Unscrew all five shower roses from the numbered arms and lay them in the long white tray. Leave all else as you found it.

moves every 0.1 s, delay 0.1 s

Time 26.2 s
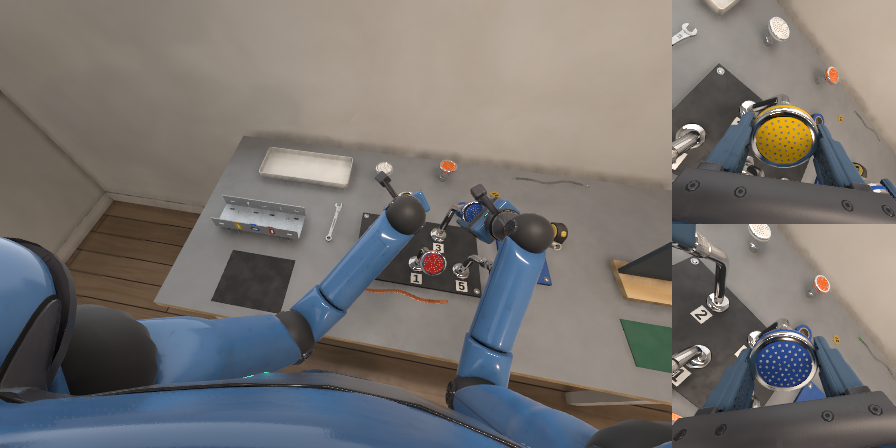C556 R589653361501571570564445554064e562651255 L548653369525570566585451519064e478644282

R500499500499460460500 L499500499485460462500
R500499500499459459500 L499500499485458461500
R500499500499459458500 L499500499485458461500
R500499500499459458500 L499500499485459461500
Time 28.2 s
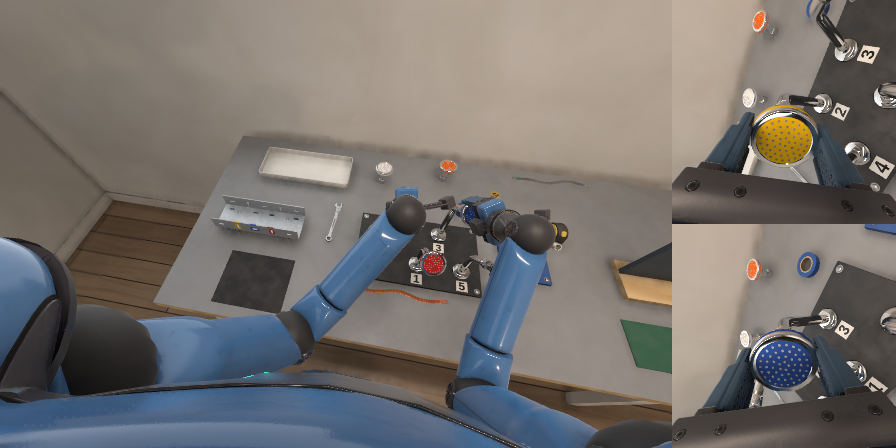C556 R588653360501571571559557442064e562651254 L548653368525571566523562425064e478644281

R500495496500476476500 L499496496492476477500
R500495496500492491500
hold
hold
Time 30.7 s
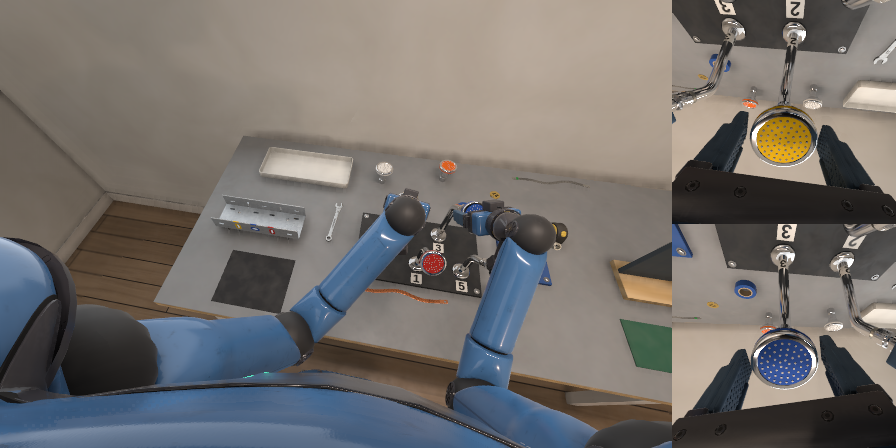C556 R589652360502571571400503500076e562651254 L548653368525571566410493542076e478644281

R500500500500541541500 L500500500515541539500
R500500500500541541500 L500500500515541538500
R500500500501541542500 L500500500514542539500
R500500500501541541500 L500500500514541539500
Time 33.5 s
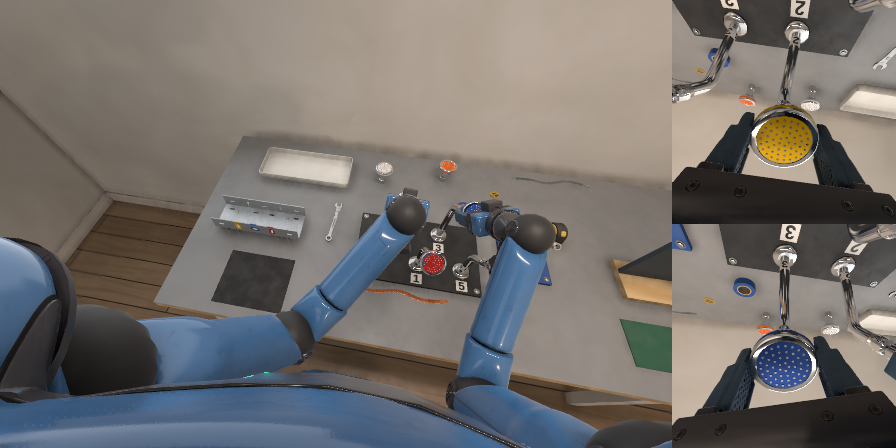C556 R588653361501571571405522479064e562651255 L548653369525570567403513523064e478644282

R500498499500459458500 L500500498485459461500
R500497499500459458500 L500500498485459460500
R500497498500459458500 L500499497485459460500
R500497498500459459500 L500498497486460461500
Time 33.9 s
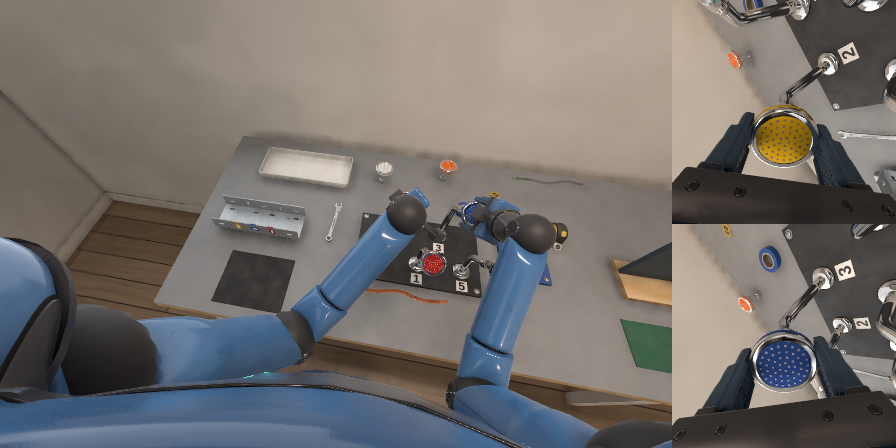C556 R589653360501571570464566434064e562651254 L548653368525571566434562458064e478644281

R500496497500459459500 L499498497486459461500
R500496497500459458500 L499497496486459461500
R500495496500459458500 L499497496486459461500
R500495496500462461500 L499496496487462464500
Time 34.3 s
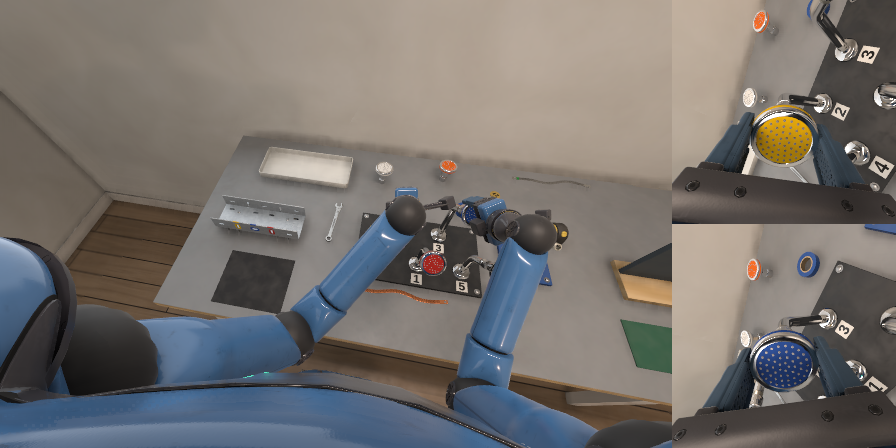C556 R588653360501571571550561438064e562651254 L548653367525571566513565425064e478644281

R500495496500477476500 L499496496492476477500
R500495496500492492500
hold
hold
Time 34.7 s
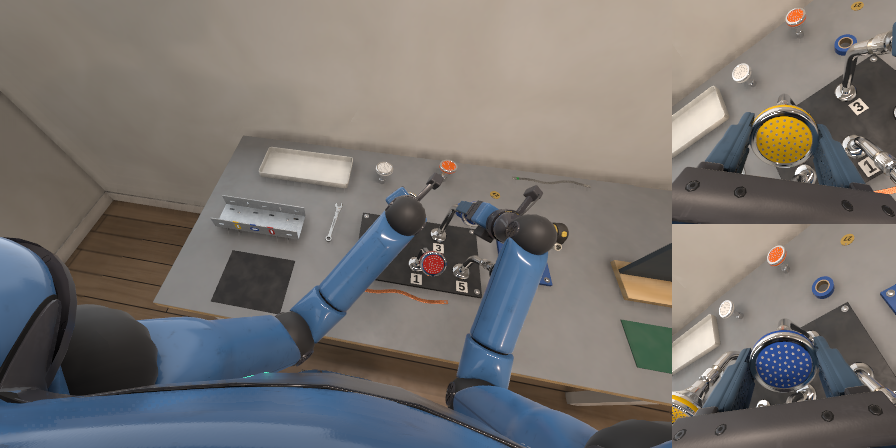C556 R588653360501571570586535464064e562651253 L547653367525571566559543432064e478644280

R500495496501501500512 L499496496500500500512
hold
hold
R500495496500500500500
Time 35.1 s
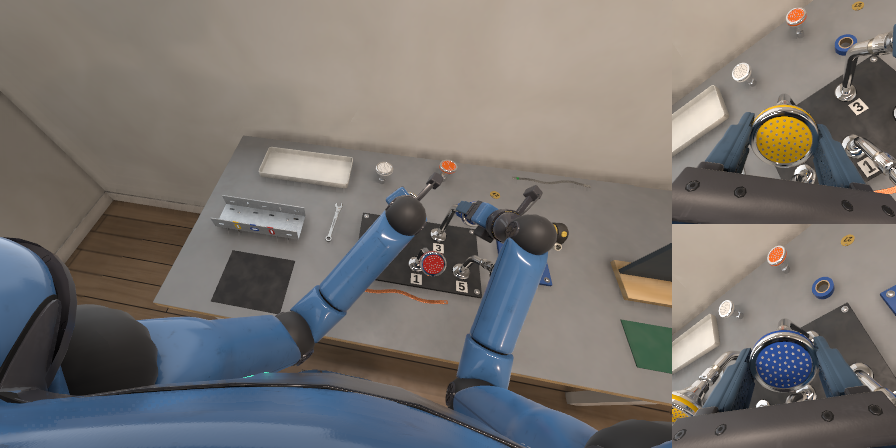C556 R588653360501571571587535464064e562651253 L547653367525571566560542432066e478644280

hold
hold
R500501499500504503500 L500500500501503503500
R500502501500518517500 L500501502506518516500
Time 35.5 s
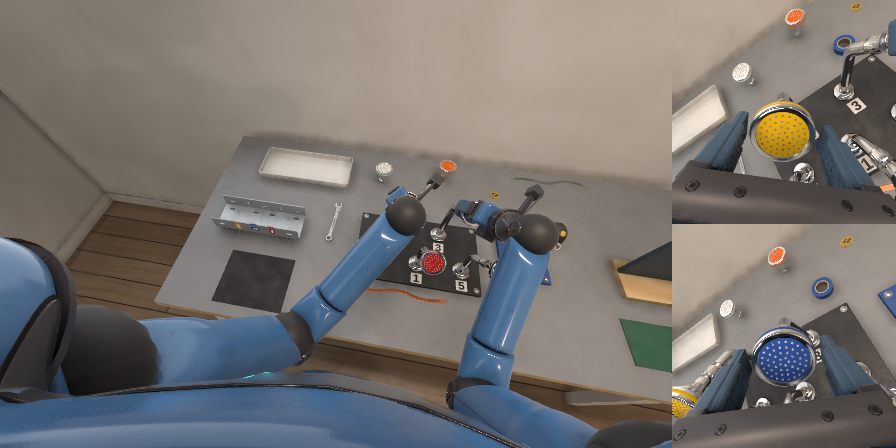C556 R589651360501571571586535464076e563651255 L548652367525571566559543431076e478644282

R500502502500533533500 L501500502512534531500
R500500501501540540500 L500500501515540537500
R499499499501541541500 L500499499515541538500
R499500499501541542500 L500499499515541539500
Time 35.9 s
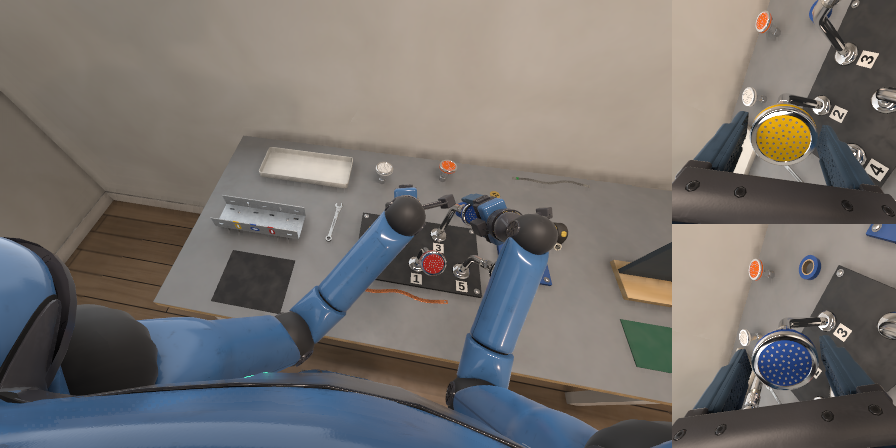C556 R589652360502571571534566433076e562651254 L548652367526571566496569428076e478645281

R500500500501541542500 L500499500515541539500
R500500500500541541500 L500501501514541539500
R500500501500541541500 L500501501514541539500
R500500501501541541500 L500500500514541538500
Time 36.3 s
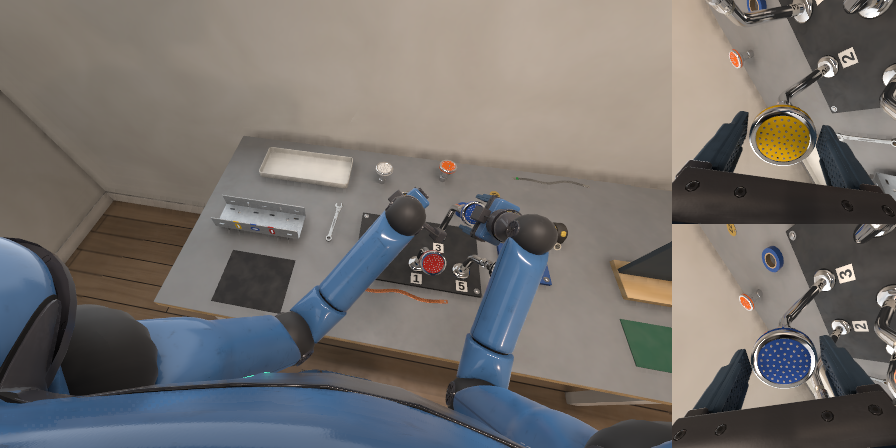C556 R589652360501571571448561440076e562651254 L548652368525571566422555470076e478644281

R500500500501541541500 L500500500515541538500
R500500499500541542500 L500500500515541539500
R500500500500541542500 L500500500514541539500
R500500501501541541500 L500500500514541539500
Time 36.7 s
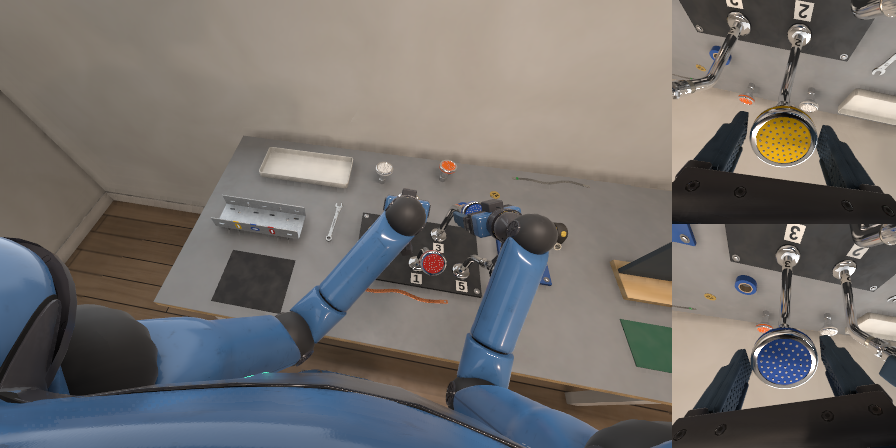C556 R589652360501571571401510491076e563651255 L548652368525571566406501535076e478644281

R500501501501541541500 L500500501515541539500
R500501500500541541500 L500500500515542539500
R500500500500541541500 L500500500514541538500
R499499500501542541500 L500500500514541538500
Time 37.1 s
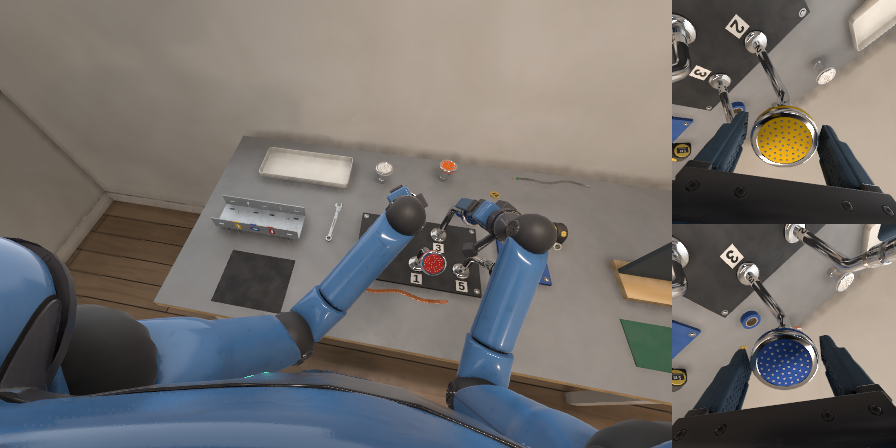C556 R589652360501571570427452549076e562651255 L548653368525571566460445574076e478644281

R499500500501542541500 L500500500515541539500
R500500500501541542500 L500500500515541539500
R500500500501541542500 L500500500515541539500
R500500500501541541500 L500500500515541538500
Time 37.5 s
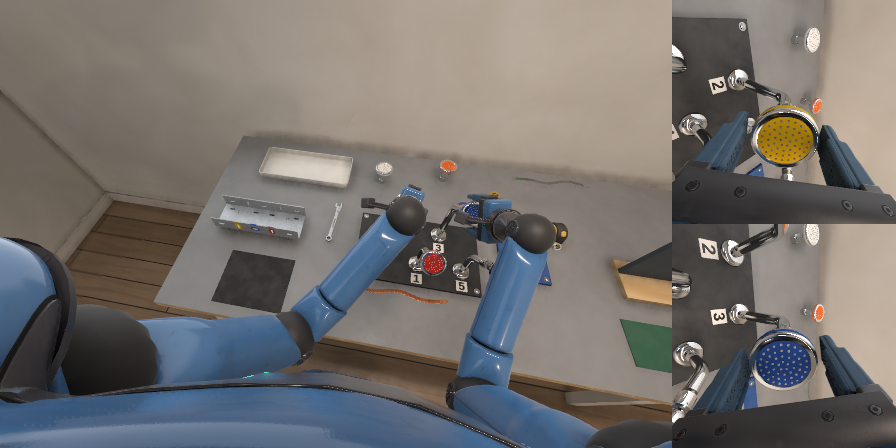C556 R589652361501571571519431569076e563651255 L548653368525571566553433552076e478644281

R500500500501538538478 L500500500513539536478
R500500500500524524500 L500500500508524523500
hold
R500499500500501501500
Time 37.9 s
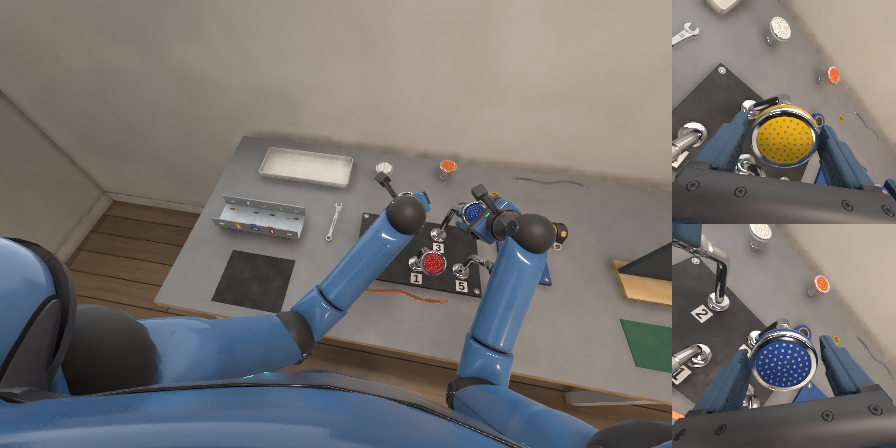C556 R589653361501571570565446553074e563651255 L548653368525571566586453518076e478644282

L500499500500500500500
R500499500
R500499500501497497500 L499500500499497497500
R500499500500483482500 L499499500494483483500
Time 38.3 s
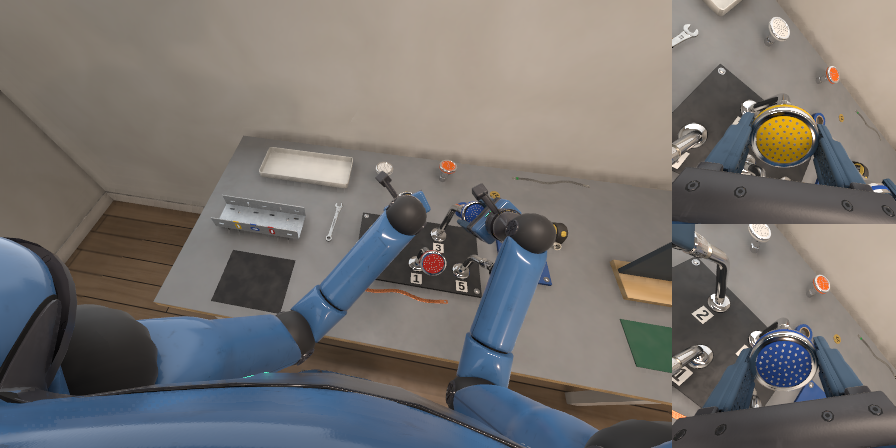C556 R589653361501571570565446554064e562651255 L548653368525571566586453518064e478644282

R500499500500467467500 L499499500488467469500
R500499500500460460500 L499499500486460462500
R500499500500459459500 L499500500486459461500
R500499500500459458500 L499500500485459461500
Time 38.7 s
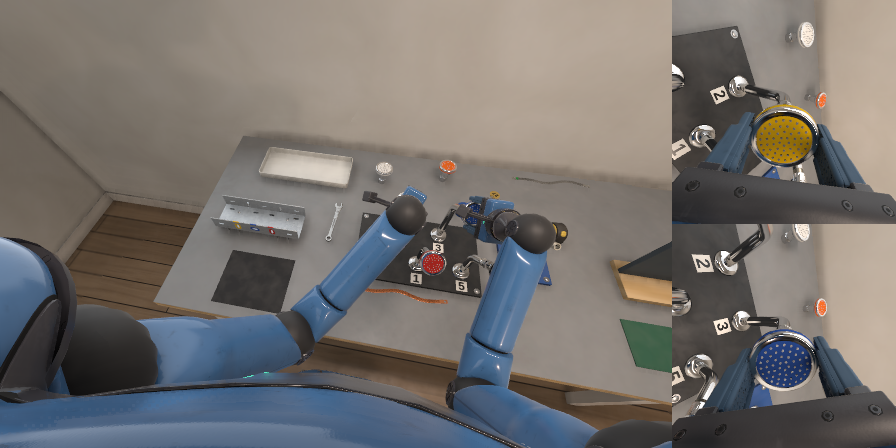C556 R588653361501571571502429571064e562651255 L548653368525571566538430560064e478644282

R500499500499459458500 L499500499485458461500
R500499500499459459500 L499500499485458461500
R500499500499459458500 L499500499485459461500
R500499500499459458500 L499501499485459461500
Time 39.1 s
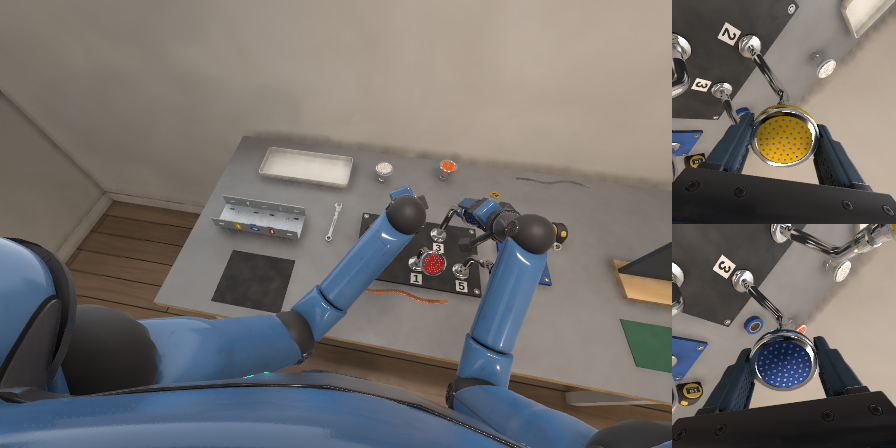C556 R589653360501571571423455546064e562651254 L548653368525571566454448572064e478644282

R500499500499459458500 L499501499485459461500
R500499500499459458500 L499501499485459461500
R500499500499459458500 L499501498485459461500
R500499500499459458500 L499501498485459461500
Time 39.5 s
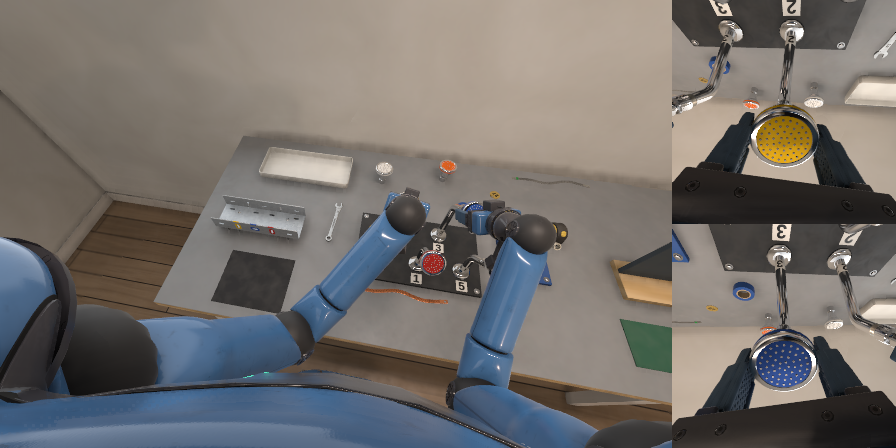C556 R588653361501571571402515486064e562651254 L548652368525570567405505530064e478644282

R500499500499459458500 L500501498485459461500
R500499499500459458500 L500500498485459461500
R500498499500459459500 L500500497485460461500
R500498499500459459500 L500499497485459461500
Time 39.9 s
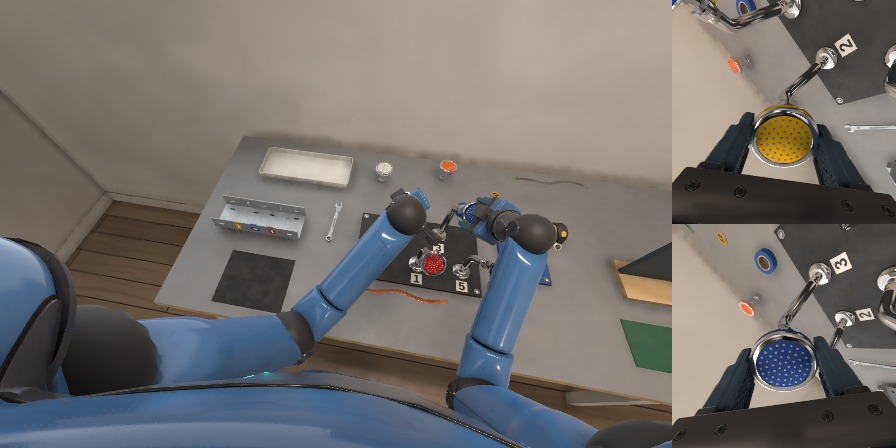C556 R589653360501571571454563437064e562651254 L548652368525570566426558466064e478644281

R500497498500459459500 L500499497485459461500
R500497498500459459500 L500498496485459461500
R500496497499459458500 L500497496485459461500
R500496497499459458500 L499497496486459461500
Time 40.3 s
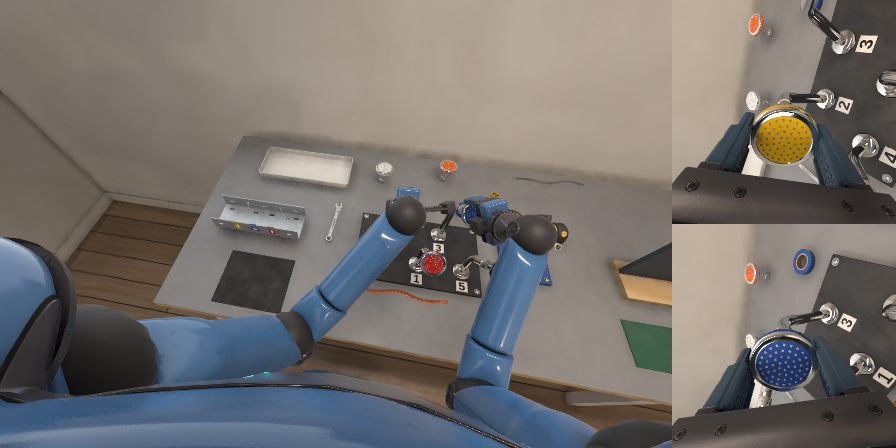C556 R588652360501571571540565435064e562651254 L547652367525571566502568427064e478644281

R500495496500462461500 L499496496487462464500
R500495496500476476500 L499496496492476477500
R500495496500492491500
hold
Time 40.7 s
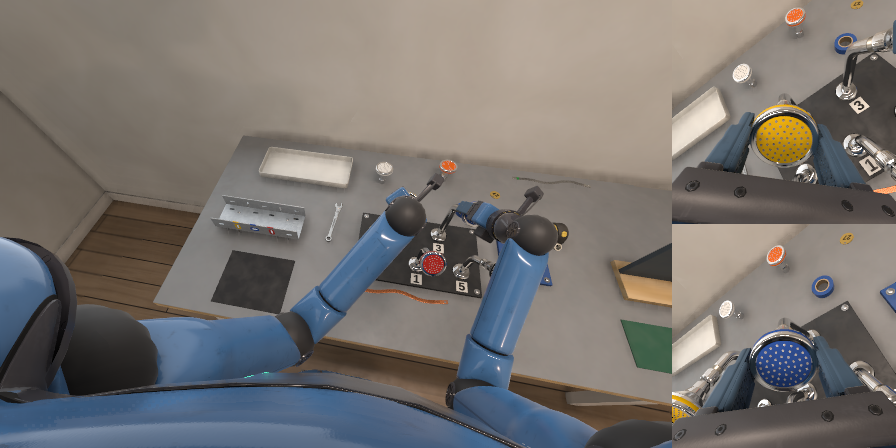C556 R588652359501571570586535464064e562651253 L547653367525571566559543432064e478644280

hold
R500495496500501500512 L499496496500500500512
hold
hold
hold
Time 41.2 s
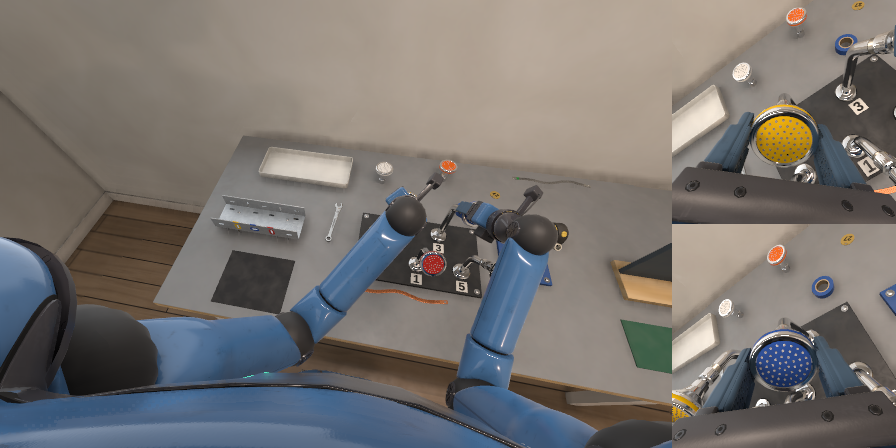C556 R588652359501571570587535464064e562651253 L547652367525571566560543432072e478644280

hold
hold
R500501500500503503500 L500500500501503502500
R500501502500517517500 L500500501506518516500
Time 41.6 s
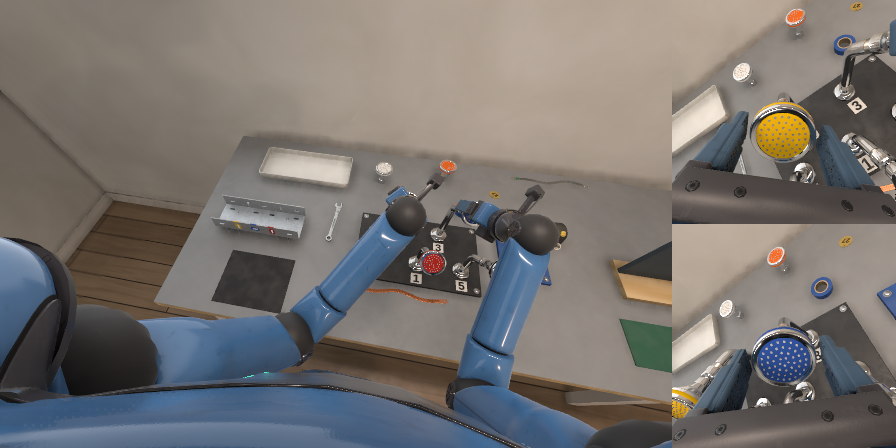C556 R589651359501571571586535464076e563651255 L547652367525571566559543432076e478645282

R500501501500533533500 L500500502512533531500
R500501500501540540500 L500500501514540537500
R500500500501541541500 L500500499514541539500
R500499500501541541500 L500499499515541539500
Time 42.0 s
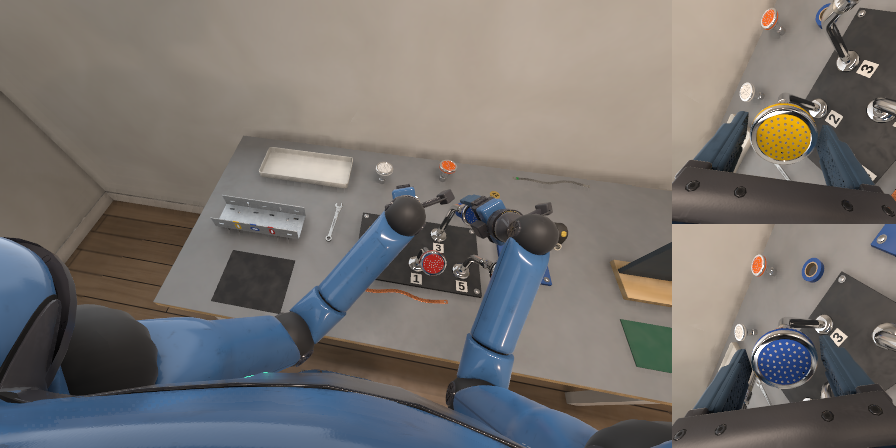C556 R589652359501571571534566433076e562651254 L547652367525571566496569427076e478644281

R500500500501542542500 L501500500515542538500
R499501500500541542500 L500500501514542538500
R499500500500541541500 L500500501515541539500
R500500501500541541500 L500500500515541539500
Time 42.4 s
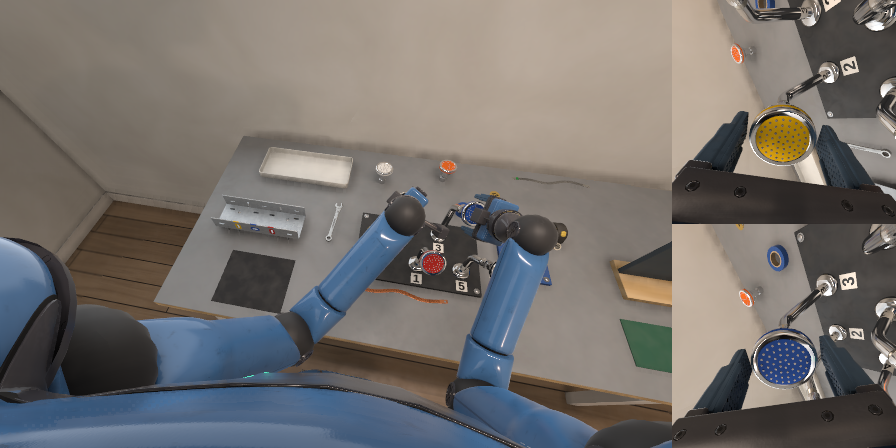C556 R589652360501571571458564436076e562651254 L547652367526571566429560463076e478645281

R500500500501541541500 L500500500514541539500
R500500500501542541500 L500500500514541539500
R500500500501541542500 L500500500515541538500
R500500500501541542500 L500500500515542538500
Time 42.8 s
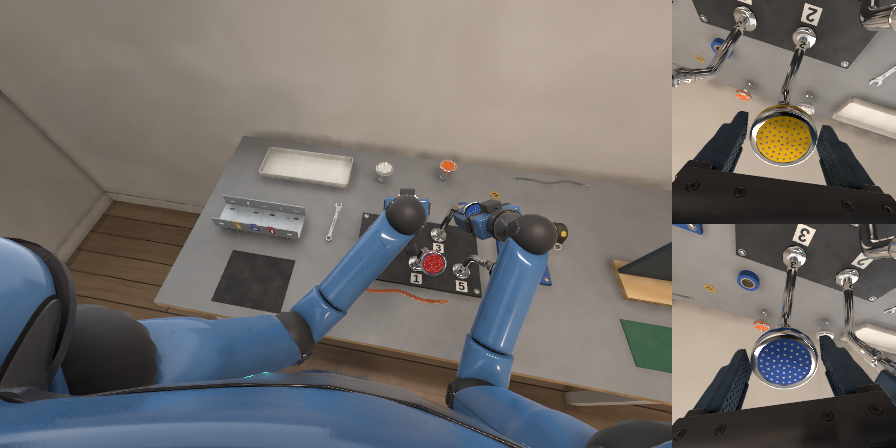C556 R589652360502571571403518484076e562651254 L548652367525571566404508527076e478644281

R500500500500541541500 L500500500515541539500
R500500500500541541500 L500500500515541539500
R500500501501541541500 L500500500514541539500
R500500500501541541500 L500500501514541539500
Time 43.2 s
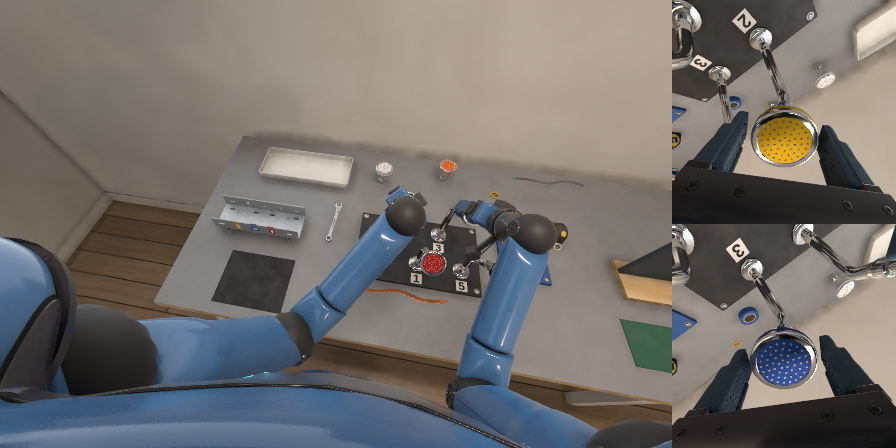C556 R589652360501571570420458543076e563651255 L548652367525571566451450572076e478645281

R499500500501541542500 L500500501515541539500
R500500500501542542500 L500500500515541538500
R500500500500542541500 L500500499514541538500
R500500500501541541500 L500500500514541539500
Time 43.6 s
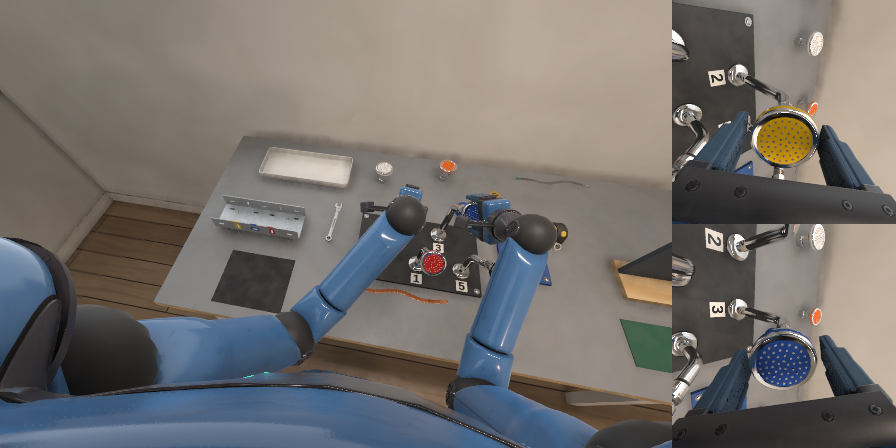C556 R589652360501571571497429571076e562651254 L548653368525571566534430562076e478644281

R500500500501538538478 L500500501514539536478
R500500500500523524500 L500500500509524522500
R500500500500508508500 L500500500503508508500
R500500500
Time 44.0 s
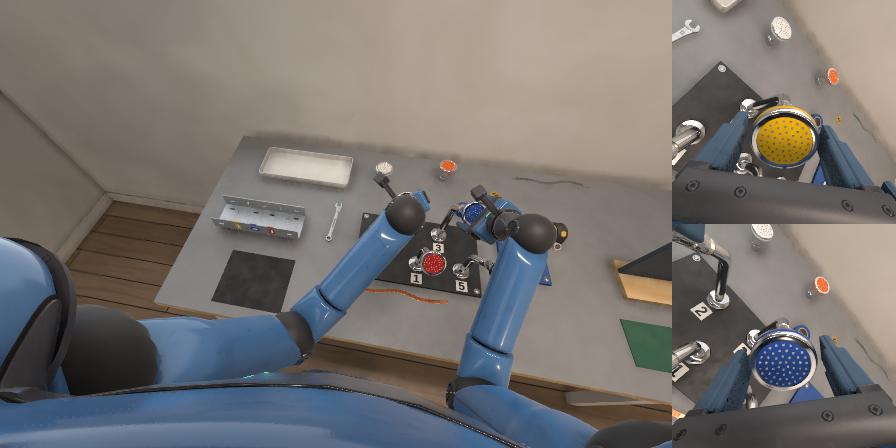C556 R589652360501571570564446554071e563651255 L548653368525571566586452519075e478644281

hold
R500499500501500500500
R500499500501497497500 L499500500499497497500
R500499500500483482500 L499500500494482483500
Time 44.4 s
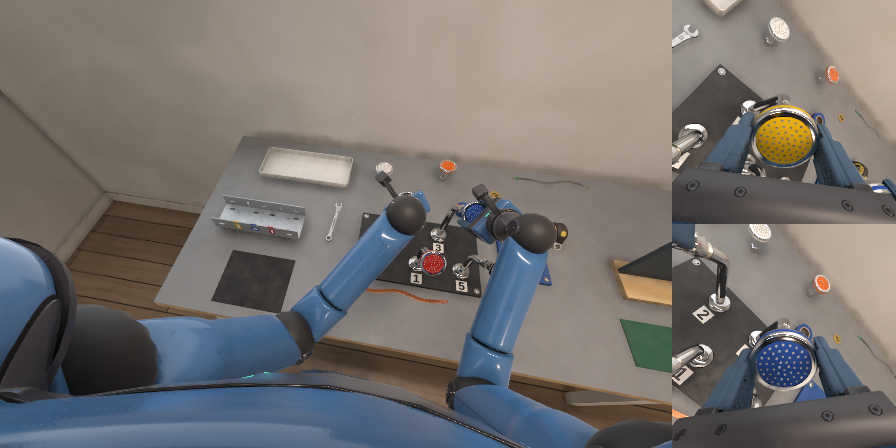C556 R589652360501571570566447553064e562651255 L548653368525571566586453517064e478644282

R500499500500467467500 L499500500488467469500
R500499500500460460500 L499500500486460463500
R500499500500459459500 L499500499485459461500
R500499500500459458500 L499500499485459461500
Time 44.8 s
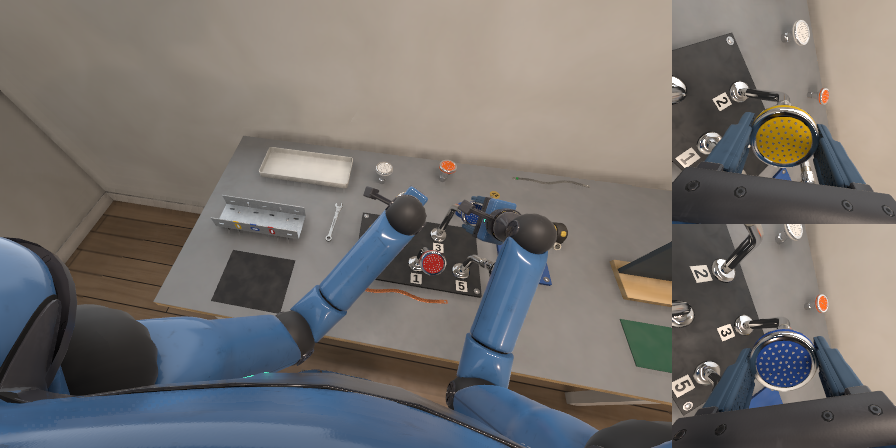C556 R588652360501571570501430571064e562651255 L548652368525571566538430560064e478644282

R500499500500459458500 L499500499485459462500
R500499500500459459500 L499500499485459462500
R500499500499459459500 L499500499485459461500
R500499500499459458500 L499500499485459461500
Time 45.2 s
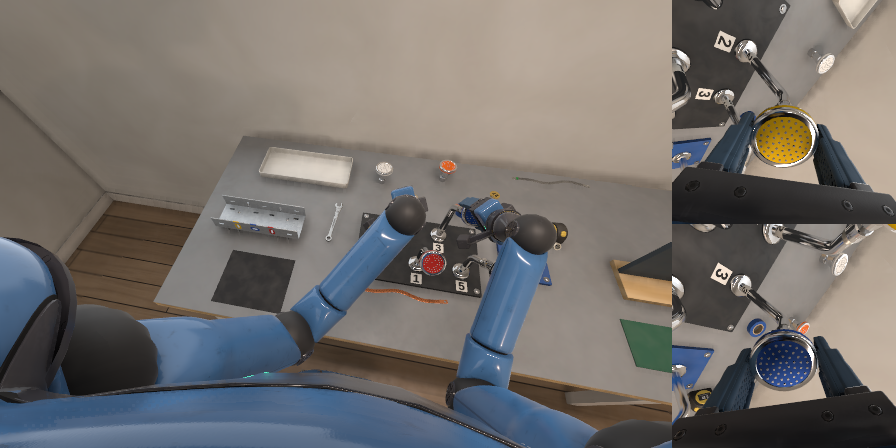C556 R588652360501571571431449552064e562651254 L548652368525570566464443574064e478644281

R500499500499459458500 L499500499485459461500
R500499500499459458500 L499501499485459461500
R500499500499459458500 L499501499485459461500
R500499500499459458500 L500501499485459461500
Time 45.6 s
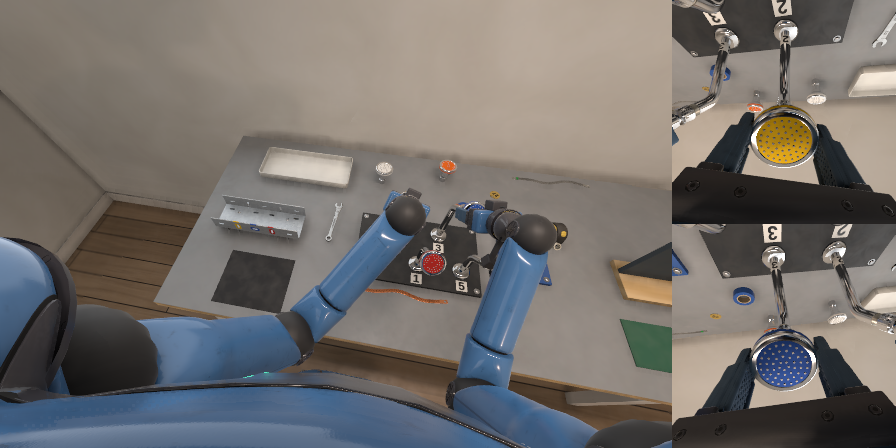C556 R588652360501571571400507494064e562651254 L548652368525570567408497538064e478644281

R500499500500459458500 L500500499485459461500
R500499500500459459500 L500500498485460461500
R500498499500459459500 L500500498485459461500
R500498499500459458500 L499499497485459461500
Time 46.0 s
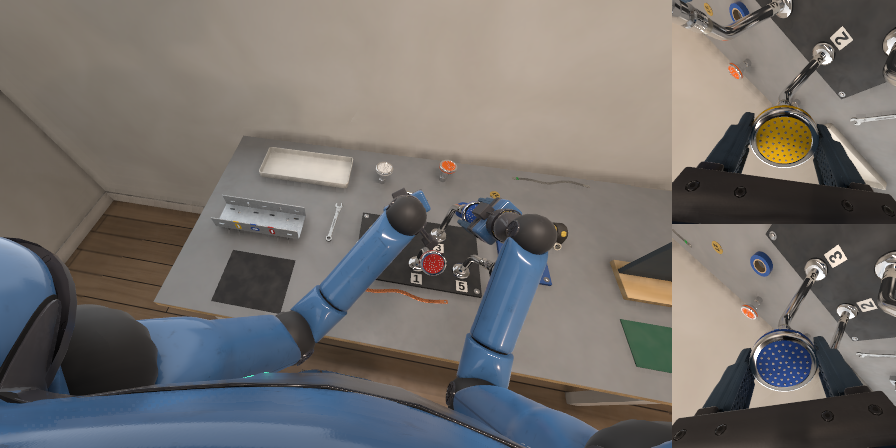C556 R589652360501571571453563438064e562651254 L548652368525571566426558466064e478644281

R500498498499459458500 L499498497485459461500
R500497498499459459500 L499498497485459461500
R500497497499459459500 L499497496486459461500
R500496497499459458500 L499497496486459461500
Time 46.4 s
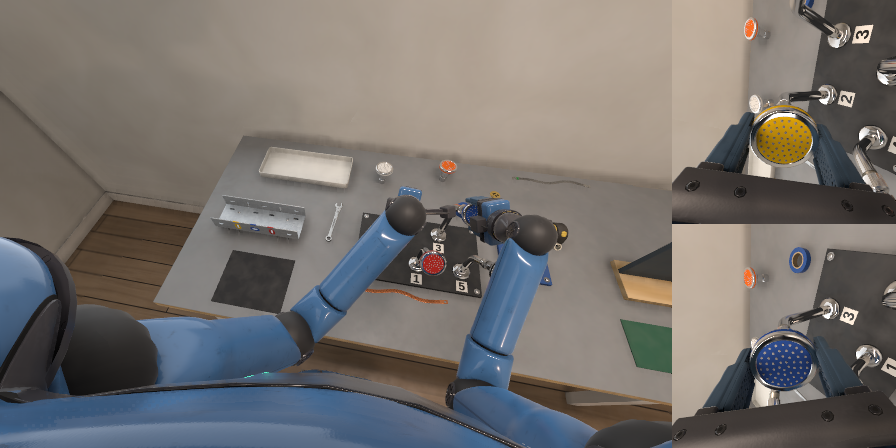C556 R588652359501571571529567432064e562651254 L547652367525571566491570429064e478644281

R500496497499461461500 L499496496487462464500
R500496497500476475500 L499496496492476477500
hold
R500500499500499499500
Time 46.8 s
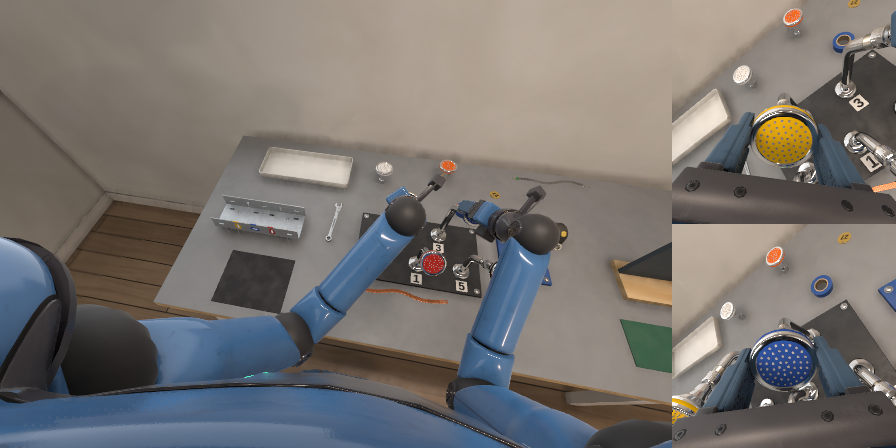C556 R589651359501571571586535463064e562651254 L547652367525571566558544431064e478645281

R500500500 L500499501500500500500
hold
hold
hold
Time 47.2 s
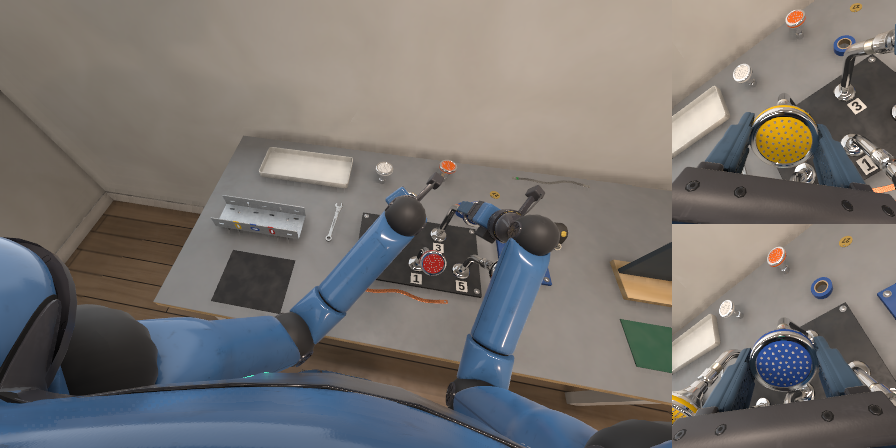C556 R589651359501571571587535464064e562651254 L547651367525571566559543432064e478645281

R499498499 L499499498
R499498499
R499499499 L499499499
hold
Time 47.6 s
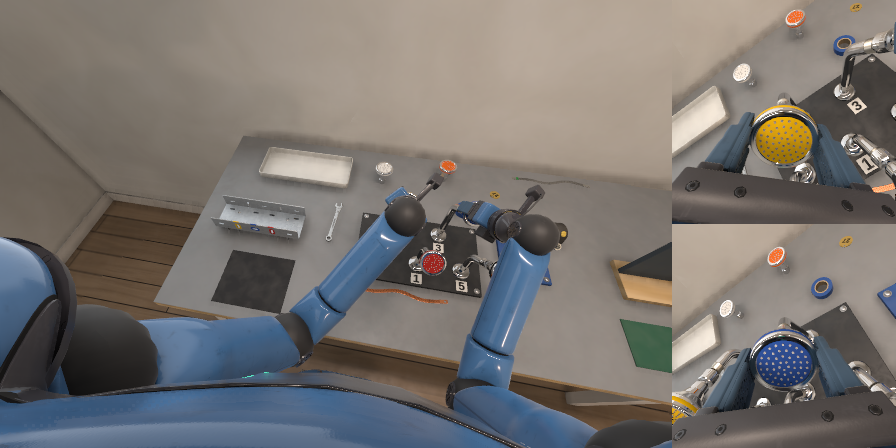C556 R589651359501571571587535464064e562651254 L547651367525571566559543432064e478645281

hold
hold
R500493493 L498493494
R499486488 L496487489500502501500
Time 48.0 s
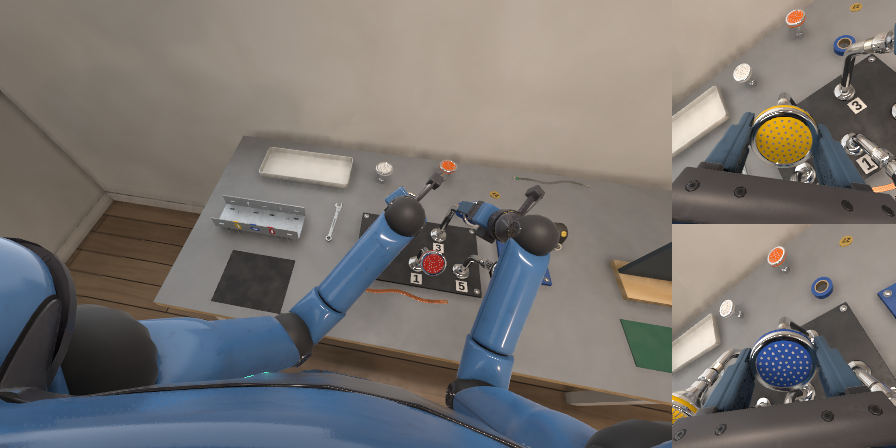C556 R588650358501571571587535464064e562651253 L547650366525571566559543432064e477645280

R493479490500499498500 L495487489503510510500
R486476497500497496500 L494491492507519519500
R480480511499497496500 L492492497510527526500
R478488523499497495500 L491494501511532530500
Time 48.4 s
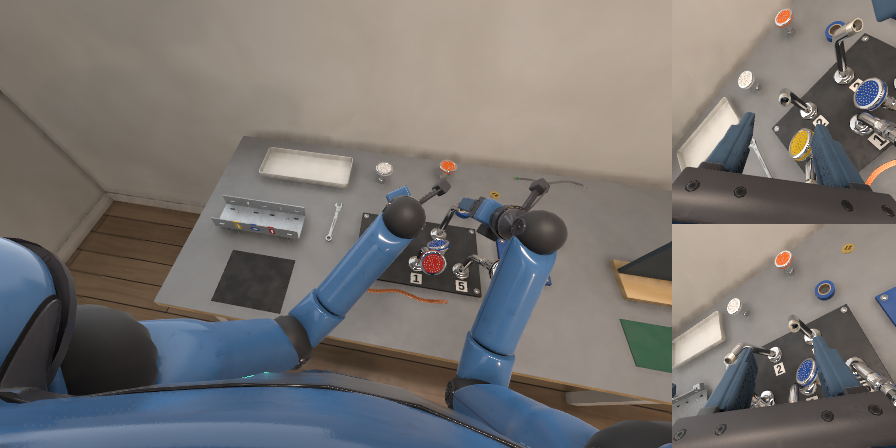C556 R584642357502571571589531466055e562651256 L545646363525571566534557426056e477645280

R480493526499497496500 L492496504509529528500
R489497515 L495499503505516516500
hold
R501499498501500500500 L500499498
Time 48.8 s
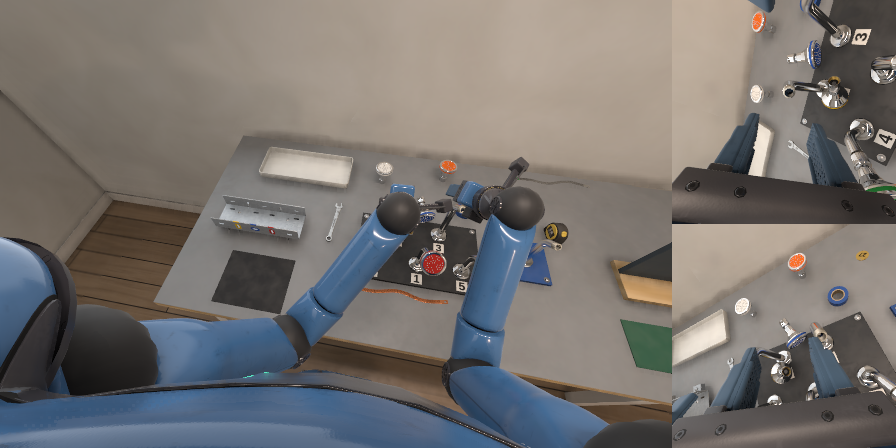C556 R578639364503572570591527468054e562648263 L542645363524571566489569429054e477645279

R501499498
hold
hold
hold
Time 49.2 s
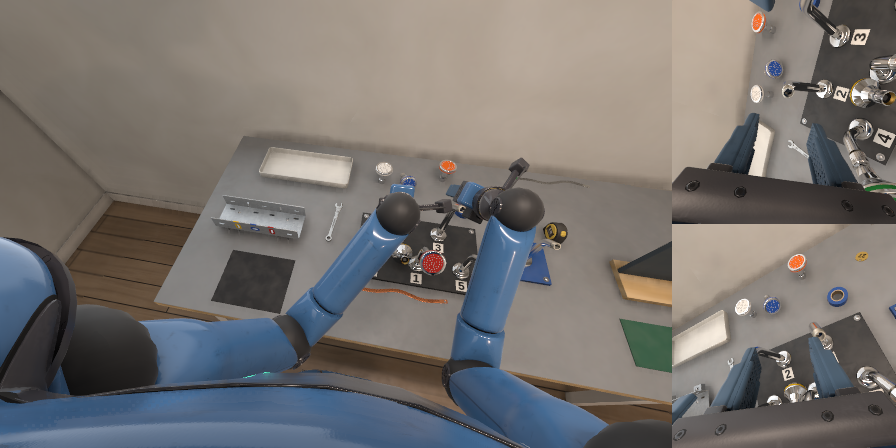C556 R578639364503571570591527469054e562648263 L542644363524571566490569429054e476645280

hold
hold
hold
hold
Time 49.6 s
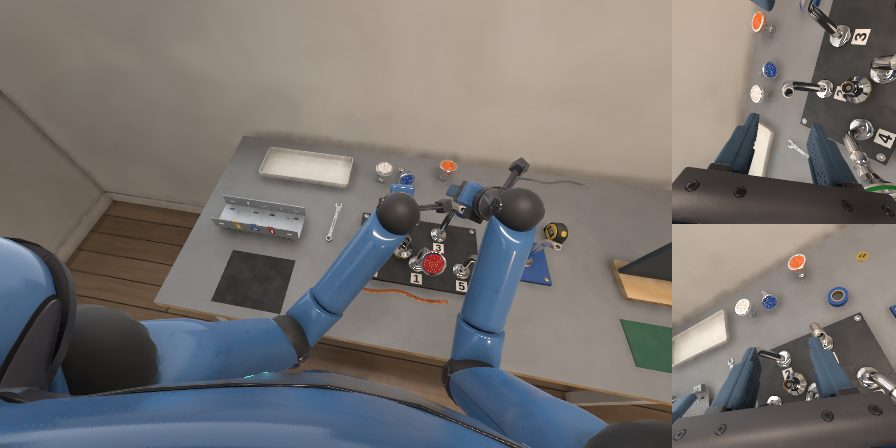C556 R578639364503571570591527469054e562648263 L542645363524571566490569429054e476645280

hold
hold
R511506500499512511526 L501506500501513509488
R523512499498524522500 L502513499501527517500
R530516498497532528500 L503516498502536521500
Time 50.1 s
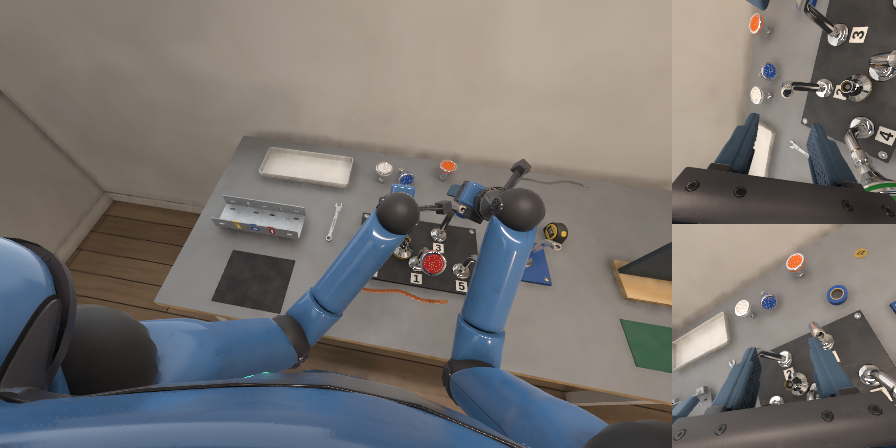C556 R580640364504572570586533462054e562648263 L542646363526572564480569430054e476645280

R533518498497537531500 L503515497503542523500
R535518498496540531500 L503515497503546522500
R535518498496541530500 L503515497503547519500
R535518498496542529500 L503515496503549515500
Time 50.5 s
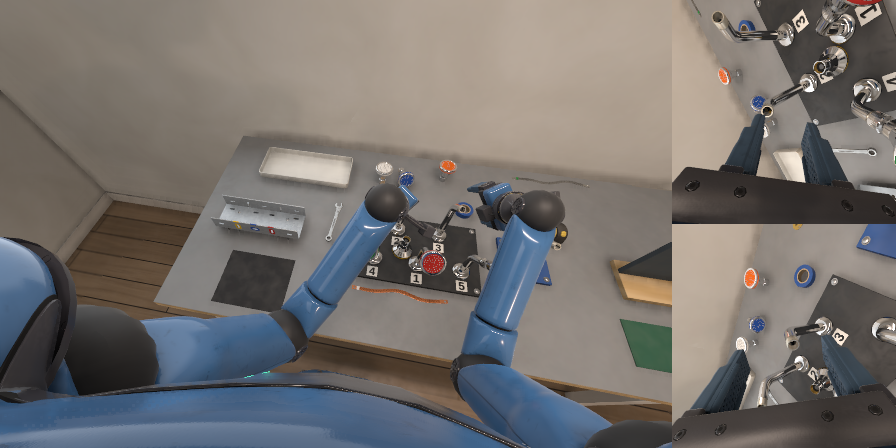C556 R594648363506577563533558426080e566647265 L543653362535580548425555464042e475645283

R534519497496543528500 L503515496503550512500
R534518497496544526500 L503514496505550509500
R534518497496544525500 L502514496507550506500
R535517497498545524500 L502513497509550503500
